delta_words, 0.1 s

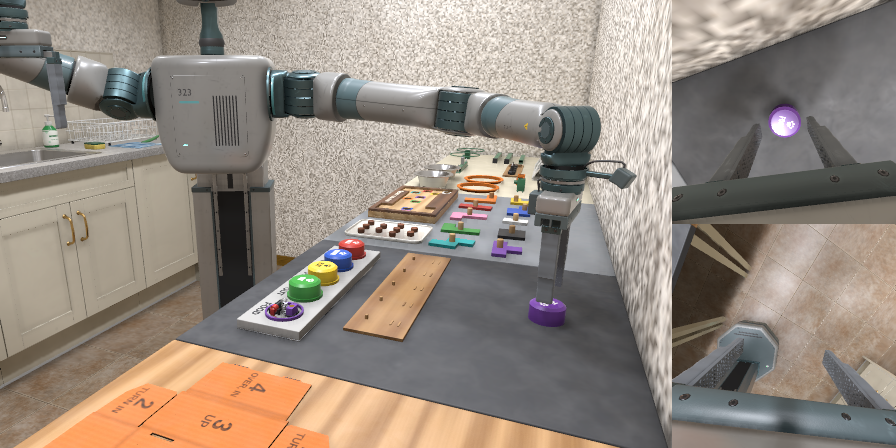R -600 71 975, 0 100 0, -100 0 0, 128. L 356 328 769, 1 100 0, -55 0 -84, 73. Base. Camera 387, 0 27 96, 100 0 0

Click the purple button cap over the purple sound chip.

R right 0 tipaway 0 L left 1 down 7 B500500500
